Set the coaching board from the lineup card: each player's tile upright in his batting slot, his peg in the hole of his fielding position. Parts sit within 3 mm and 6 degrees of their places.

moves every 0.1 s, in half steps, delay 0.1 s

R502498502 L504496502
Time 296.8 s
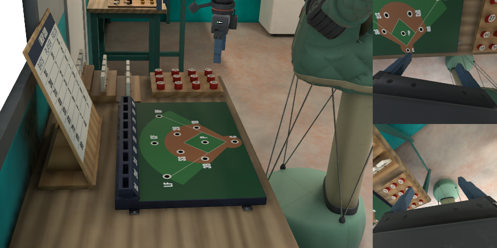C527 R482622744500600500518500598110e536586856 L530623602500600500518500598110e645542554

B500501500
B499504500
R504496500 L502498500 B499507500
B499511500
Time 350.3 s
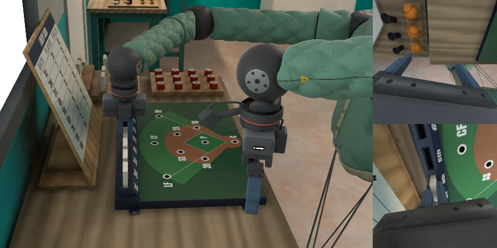C527 R465665541500600500599500510011e517612657 L532623426500600500514500599110e649542383

R502498502500500500520
hold
hold
hold
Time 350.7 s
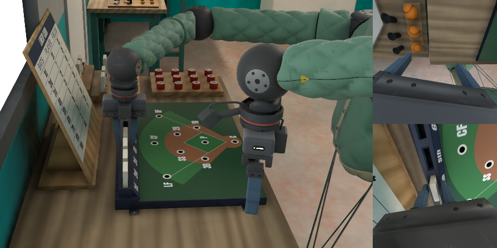C527 R465665541500600500599500510031e517613657 L532623426500600500514500599110e649542383

hold
R504494500
R502488500
R502474502
R502458504
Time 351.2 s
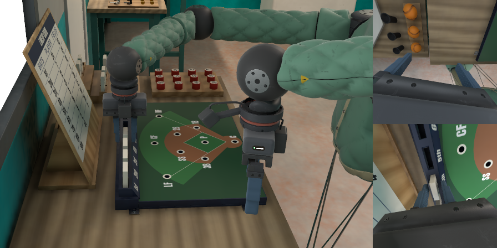C527 R465663541500600500599500510031e517611657 L532623426500600500514500599110e649542383

R505442512
R508434525
R510442551
R513454575
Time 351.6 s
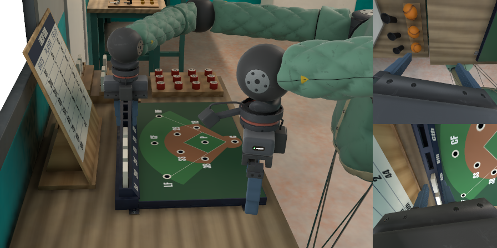C527 R467650547500600500599500510031e519605662 L532623426500600500514500599110e649542383

R515472597
R514486605
R508492611
R502494610
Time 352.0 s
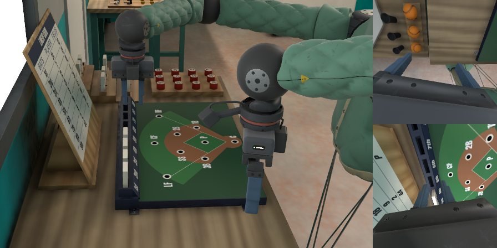C527 R469647569500600500599500510031e527604681 L532623426500600500514500599110e649542383

R494494608
R488494607
R478494607
R468496602
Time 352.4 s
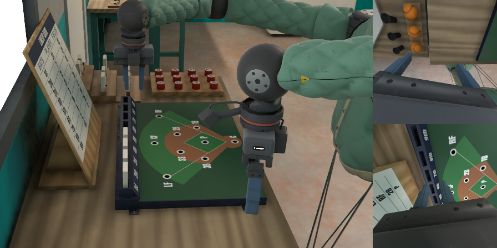C527 R466646592500600500599500510031e536605697 L532623426500600500514500599110e649542383

R458496601
R451494597e518498525
R445494590e511494515 Le484504495
R437494590
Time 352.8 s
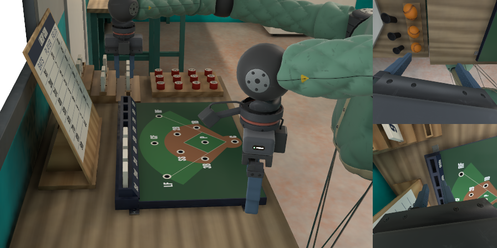C527 R455645614500600500599500510031e542604705 L532623426500600500514500599110e649541382

R433496587
R428490583
R428496577
R424496577
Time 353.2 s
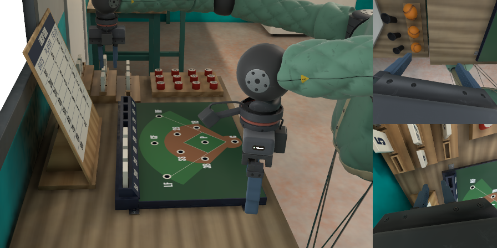C527 R439645632501600500599499510031e542604705 L532623426500600500514500599110e649542383

R422494575
R425496569
R431498561
R440500554
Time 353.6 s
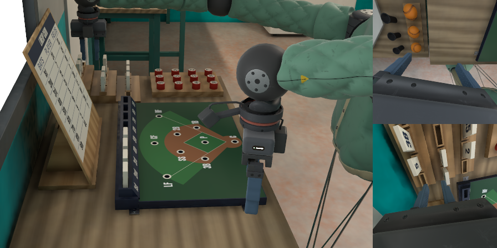C527 R422645647501600499599499510031e537603699 L532623426500600500514500599110e649542383

R451504544
R463506533
R479508518
R491508507
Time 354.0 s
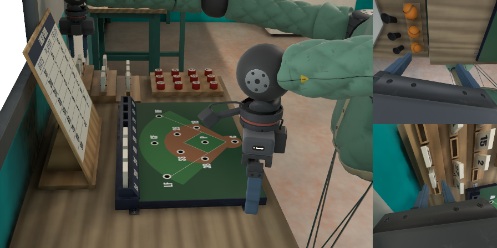C527 R414647655501600500600500510031e534603694 L532623426500600500514500599110e649542383

R500506502
R502500500
hold
hold
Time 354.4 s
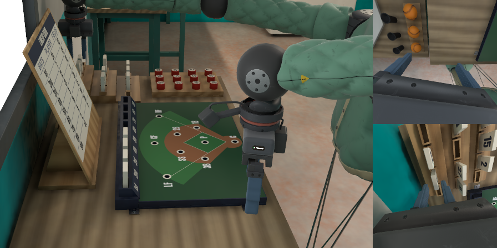C527 R413648655500600500599500510031e534603694 L532623426500600500514500599110e649542383

R502516502
R504536502
R504544502
R502540502
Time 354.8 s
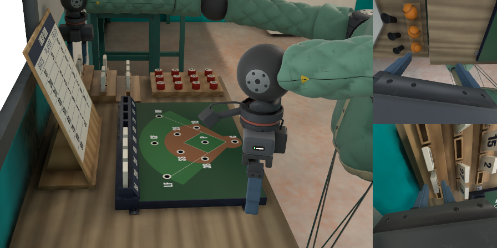C527 R413655655500600500599500510031e534607694 L532623426500600500514500599110e649542383

R502528500
R504516500
hold
hold
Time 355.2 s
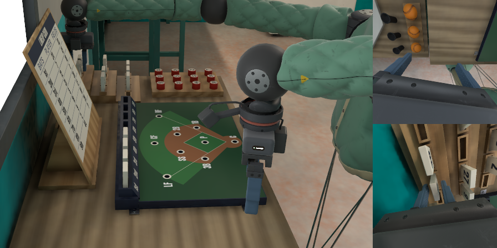C527 R413659655500600500599500510031e534609694 L532623426500600500514500599110e649542383

R502498502500500500469
hold
hold
hold
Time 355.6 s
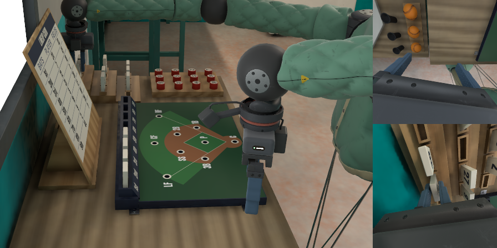C527 R413660655500600500599500510011e534609694 L532623426500600500514500599110e649542383

hold
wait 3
R504480500
R504460500
R512446495
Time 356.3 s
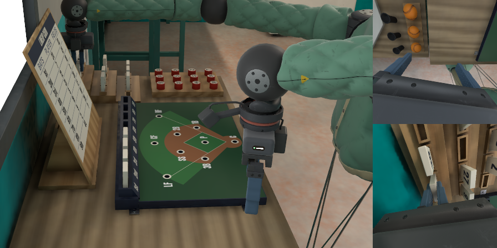C527 R413657655500600500599500510011e534607694 L532623426500600500514500599110e649542383

R525444484
R545450467
R566462451
R577478439
